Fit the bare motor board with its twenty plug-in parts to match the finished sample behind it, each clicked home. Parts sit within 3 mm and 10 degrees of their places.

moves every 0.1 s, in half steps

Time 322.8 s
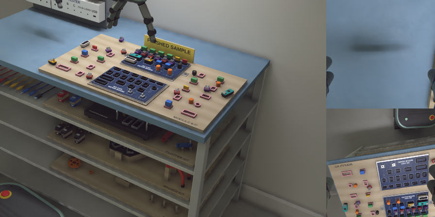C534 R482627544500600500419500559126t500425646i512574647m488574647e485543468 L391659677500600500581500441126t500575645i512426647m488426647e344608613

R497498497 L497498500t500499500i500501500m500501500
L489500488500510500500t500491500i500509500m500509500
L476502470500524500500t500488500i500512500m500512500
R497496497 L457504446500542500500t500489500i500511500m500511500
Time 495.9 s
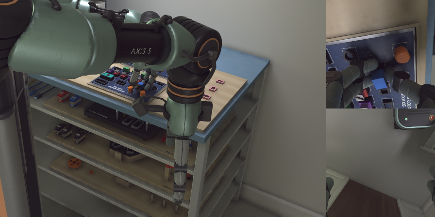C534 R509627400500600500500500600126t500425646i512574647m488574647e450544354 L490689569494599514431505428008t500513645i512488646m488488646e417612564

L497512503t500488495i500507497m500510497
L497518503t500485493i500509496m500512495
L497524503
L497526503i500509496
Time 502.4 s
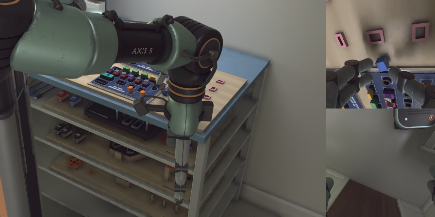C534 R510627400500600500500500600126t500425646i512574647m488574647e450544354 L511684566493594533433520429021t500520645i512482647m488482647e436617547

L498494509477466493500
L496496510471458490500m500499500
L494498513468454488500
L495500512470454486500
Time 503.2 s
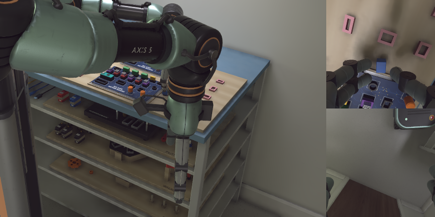C534 R510627401500600500500500600126t500425646i512574647m488574647e450544354 L511685568500600500475500403024t500521645i512480647m488481646e432615571

hold
hold
L499488501
L496482502
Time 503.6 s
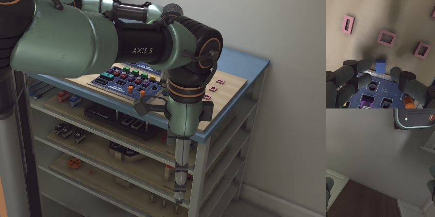C534 R510627400500600500500500600126t500425646i512574647m488574647e450544354 L511684568500600500475500403024t500521645i512480647m488481646e432615572

L490494502500498500500
L486510504
L489512503
L493506502501500499500
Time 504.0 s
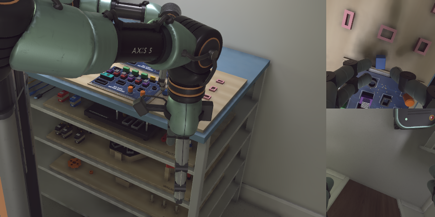C534 R510627401500600500500500600126t500425646i512574647m488574647e450544354 L509684569500600500476500403024t500521645i512480647m488481646e430614572

hold
hold
L506498500
L510500498
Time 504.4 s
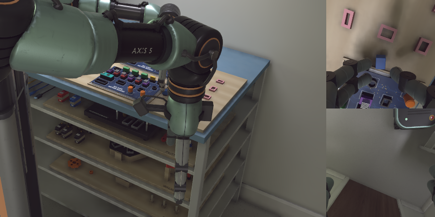C534 R510627400500600500500500600126t500425646i512574647m488574647e450544354 L509685568500600500476500403024t500521645i512480647m488481646e430614572

L510506498
L503510500
L499514501
L496516502
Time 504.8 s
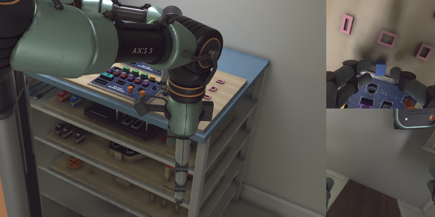C534 R510627401500600500500500600126t500425646i512574647m488574647e450544354 L511687568500600500476500403024t500521645i512480647m488481646e432615570

L497514500
L499510501
L499504501
hold
